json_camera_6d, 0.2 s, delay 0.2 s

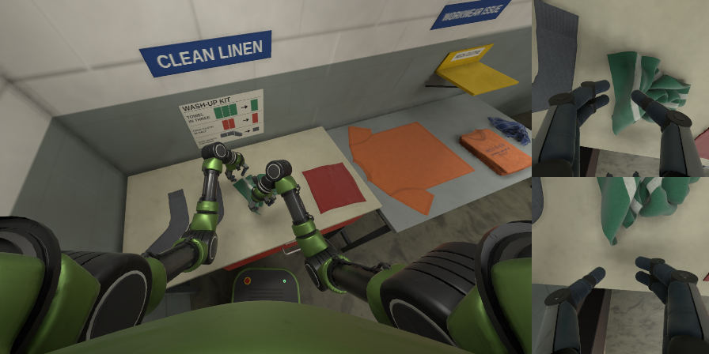R -16 126 794, 0 54 84, 87 -42 27, 41, tips 0 -30 146, 12 29 146, -12 29 146. L -140 -6 901, 0 53 85, 87 -42 26, 29, tips 0 24 145, 12 -23 146, -12 -23 146. Base. Camera 1746, 0 -53 -85
{"right": {"position": [-0.016, 0.126, 0.794], "rotation": [-0.501, -0.732, 0.462, 0.865, -0.422, 0.271], "gripper": 0.041, "thumb": [0.000, -0.030, 0.146], "index": [0.012, 0.029, 0.146], "middle": [-0.012, 0.029, 0.146]}, "left": {"position": [-0.140, -0.006, 0.901], "rotation": [-0.495, -0.735, 0.463, 0.869, -0.419, 0.265], "gripper": 0.029, "thumb": [0.000, 0.024, 0.145], "index": [0.012, -0.023, 0.146], "middle": [-0.012, -0.023, 0.146]}, "base": [0.000, 0.000, 0.000]}

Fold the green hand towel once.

{"right": {"position": [-0.015, 0.135, 0.806], "rotation": [-0.579, -0.753, 0.312, 0.804, -0.463, 0.373], "gripper": 0.042, "thumb": [0.000, -0.030, 0.145], "index": [0.012, 0.029, 0.146], "middle": [-0.012, 0.028, 0.146]}, "left": {"position": [-0.144, -0.003, 0.913], "rotation": [-0.531, -0.715, 0.454, 0.847, -0.449, 0.284], "gripper": 0.030, "thumb": [0.000, 0.024, 0.145], "index": [0.012, -0.023, 0.147], "middle": [-0.012, -0.023, 0.147]}, "base": [0.000, 0.000, 0.000]}
